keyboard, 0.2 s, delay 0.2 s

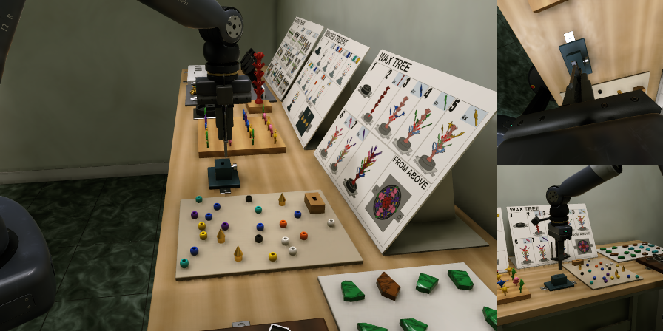R -55 305 810, 0 100 -1, 99 0 13, 7. Base. Camera 420, 0 43 90, 100 1 0

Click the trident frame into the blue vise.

> a1 f4 x7
